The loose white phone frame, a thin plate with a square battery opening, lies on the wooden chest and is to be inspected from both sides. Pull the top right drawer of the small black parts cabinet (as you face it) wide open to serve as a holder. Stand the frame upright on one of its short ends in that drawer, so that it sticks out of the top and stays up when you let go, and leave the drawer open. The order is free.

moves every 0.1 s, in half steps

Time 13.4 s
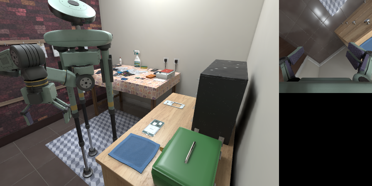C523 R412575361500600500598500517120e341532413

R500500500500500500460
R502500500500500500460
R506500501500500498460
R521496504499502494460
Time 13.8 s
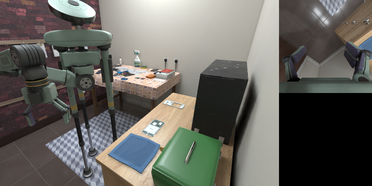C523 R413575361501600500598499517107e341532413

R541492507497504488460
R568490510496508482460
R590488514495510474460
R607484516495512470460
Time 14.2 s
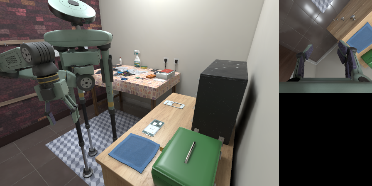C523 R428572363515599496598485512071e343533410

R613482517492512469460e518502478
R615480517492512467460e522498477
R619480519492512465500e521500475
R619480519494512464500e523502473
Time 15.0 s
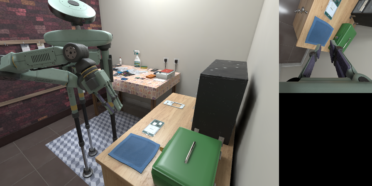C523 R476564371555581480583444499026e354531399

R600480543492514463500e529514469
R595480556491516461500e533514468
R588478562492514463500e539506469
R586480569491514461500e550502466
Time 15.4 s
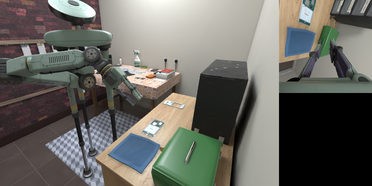C523 R495560382571563469565424495026e361534392

R584480567492514463500e571514452
R585480571491514461500e592516445
R586480569491514461500e613506447
R584480569491514461500
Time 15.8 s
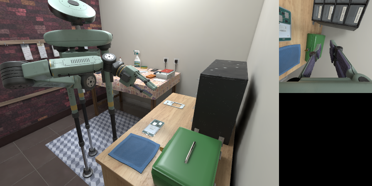C523 R512556396581541458542410494026e379535382

R585478571491516461500
R584478569491516461500
R584478563492514463500
R579480553492512467500
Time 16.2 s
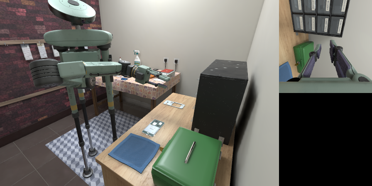C523 R530552410584516448517401497026e411532377

R574482548495510470500
R561486537495508476500
R545490525496506482500
R530492515497504490500
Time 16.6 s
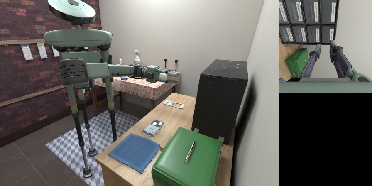C523 R541549417582501443501400500026e435532381

R517496506500502496500
hold
hold
hold
R504500498
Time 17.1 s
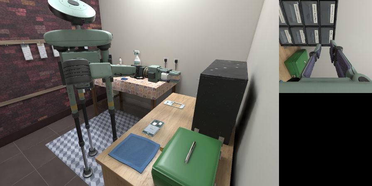C523 R543549417582500442500400500026e438533382

R509498495
R523496487
R534494480
R543492473
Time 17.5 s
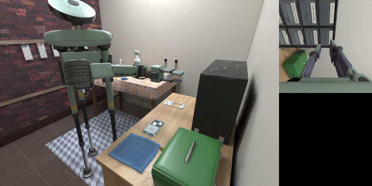C523 R547548415582500442500400499026e439533382

R549490470
R551490470
R549492472
R543492475
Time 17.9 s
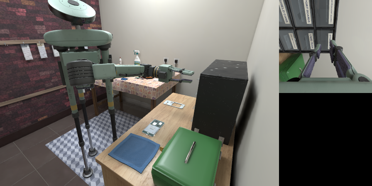C523 R557546408582501442500400499026e442534383

R538494478498498500500
R530496480
R524500483500500500474
R515500490e504498504
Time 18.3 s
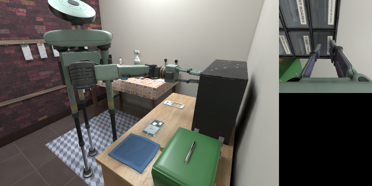C523 R564546404582500443500400500026e444535383

R507500495e500496502
Re498498500
R500500500
hold
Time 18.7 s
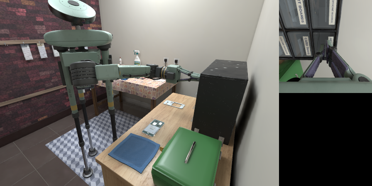C523 R565546403582501443501400500003e444535384

hold
hold
hold
hold
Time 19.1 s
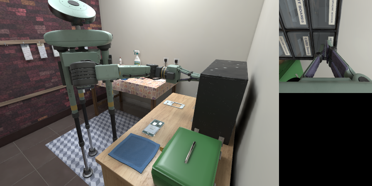C523 R565546403582501443501400500003e444535384

hold
R498494502
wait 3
R494494505
R487494510
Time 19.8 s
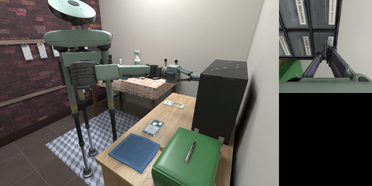C523 R565546403582501443501400499003e444535384

R476494517
R465494524
R455494531
R453494532
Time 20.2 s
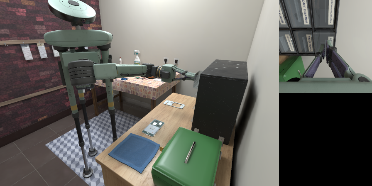C523 R559546408582501442501400499003e442534383

R452494534
R452494534
R452494534
R453494532
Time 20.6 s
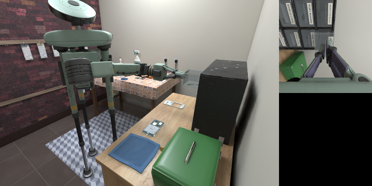C523 R549546415582501442501400499003e439532383

R457494531
R463494526
R472494519498498498500
R483494512
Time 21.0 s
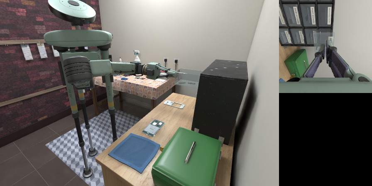C523 R541546420582501442501400499003e438531383

hold
hold
R498494502
hold
hold
R498498500500500500500
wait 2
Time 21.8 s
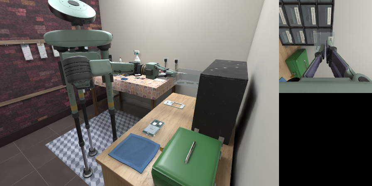C523 R540546421582501442501400499003e438531383

R500498500
R500498500500500500510
R500498500500500500508
hold
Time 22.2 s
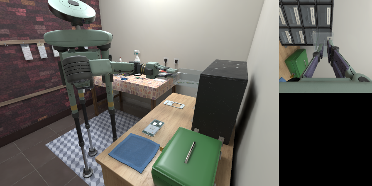C523 R540545421582501442500400499014e438530383

R500504500
R500504500500500500516
R498500502
R498498502
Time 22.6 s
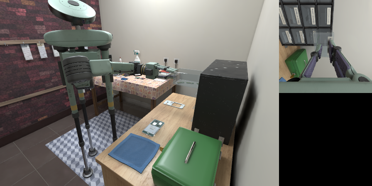C523 R540546421582501443500400499024e438531383

R491498507
R483502514502502500522
R478508523508506501500
R479514529516512502500
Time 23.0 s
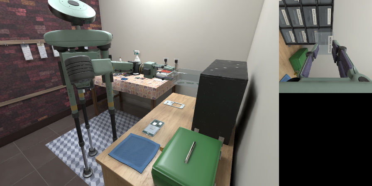C523 R536547424580503440501400495045e440530384

R486518532523518503500
R491522531529520505533
R498528532531522507500e570510534
R501530528531522507500e557490542
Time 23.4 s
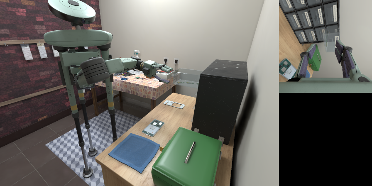C523 R535552431571519432502403475065e453533389

R505530528531524507500e546468547
R507530527531524507500e536462548
R509530527531522507500e531468545
R509530527531522507500e531480539
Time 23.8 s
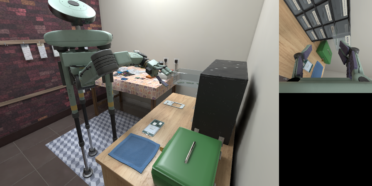C523 R536558436558537427500411455082e461527399

R509530527533522506500e530490535
R507530529533522506500e530498531
R507530527531522507500e529504525
R507530527531522507500e529510523
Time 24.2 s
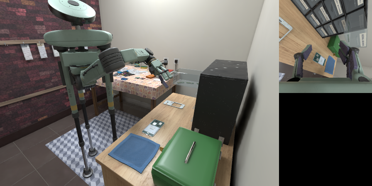C523 R538564442544556429495423436082e468526405

R509530527531522505500e526514519
R509530527531522507500e522512518
R513530527531522507500e522514516
R517530524531522505500e518510514
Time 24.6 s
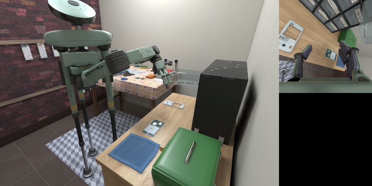C523 R540570448531572438486439422082e473529409

R523532522533522504500e514506515
R528530517531522507500e514510513
R532528514531520507500
R536530514533522504500
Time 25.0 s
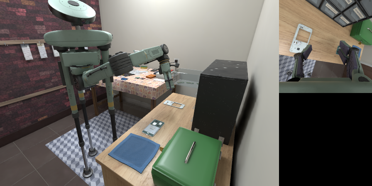C523 R546577451518586452475457414082e477532412

R536530514531522505500
R536530514531522505500e519526510
R536530516531522505500e513514511
R538528514531522505500e513516511
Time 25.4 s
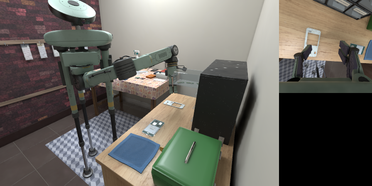C523 R554583454508595469461475411082e481537414

R538528514531522505500e517528510
R536530514533522504500e517534506
R530528513529520505500e515536504
R527526511527518503500e512532503
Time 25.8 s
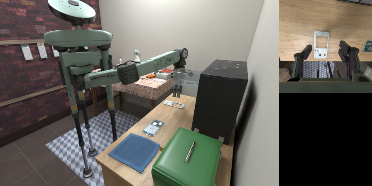C523 R561589457501599490448492415082e484543416

R519524510521514504500
R513518505514510502500
R504510504508506501500
hold
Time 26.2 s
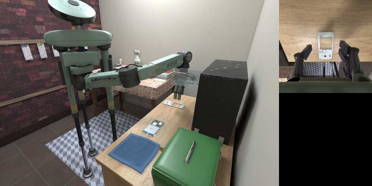C523 R563592458499600499443499418082e486547416

hold
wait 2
R500502498
hold
hold
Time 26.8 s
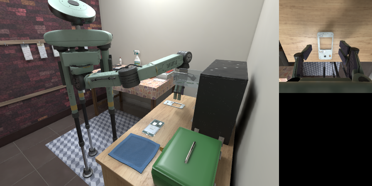C523 R563592458500600499443499418082e485548416

hold
R500506500
R500514500
R498532500
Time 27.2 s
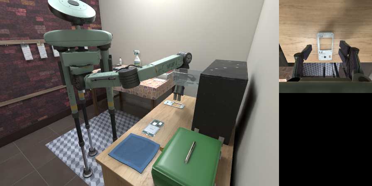C523 R563594458500600499443499418082e485548416

R496548500502500500500
R496554500
R498548498
R498540500
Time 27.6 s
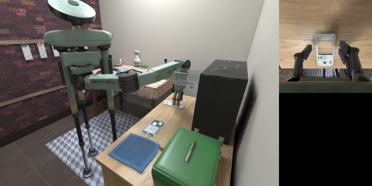C523 R563605458500600500443500418082e485553413

R500528500
R500518500
R500510500
hold
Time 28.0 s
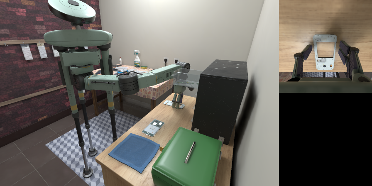C523 R563608458500600500443500418082e485555413

hold
R500500500500500500482
hold
hold
hold
